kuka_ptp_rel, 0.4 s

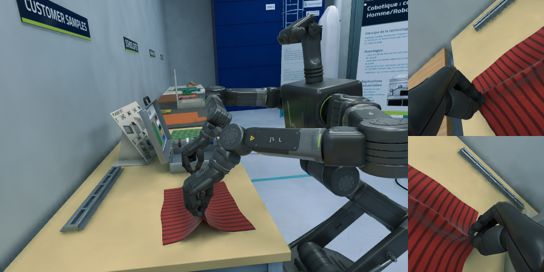R joints 103 13 -98 100 55 -83 94, 520 35 870, 2 0 -100, 100 -3 2, 0, tips 14 40 124, 22 51 126, 3 49 124, -9 40 60, -21 40 54. L joints 102 67 -97 113 60 -60 53, 529 300 870, 2 0 -100, -100 3 -2, 0, tips 14 -42 123, 23 -43 123, 2 -47 124, -10 -40 60, -21 -40 54. Torso joints 202. Base. Camera 568 915 1245, -10 -96 -26, -99 13 -7

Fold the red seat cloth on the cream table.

R: PTP_REL {A1 5.72, A2 -0.05, A3 4.93, A4 -3.17, A5 6.83, A6 -4.86, A7 -3.23}
R: SET_index({index_x -0.1, index_y -1.1, index_z -0.7})
R: SET_ring({ring_x -0.9, ring_y 0.9, ring_z -2.1})
R: SET_little({little_x -0.4, little_y 1.2, little_z -2.5})
L: PTP_REL {A1 7.98, A2 -4.61, A3 1.89, A4 -6.50, A5 10.66, A6 -4.71, A7 -8.77}
L: SET_ring({ring_x 0.1, ring_y -1.0, ring_z -1.7})
L: SET_little({little_x 0.0, little_y -0.4, little_z -1.4})
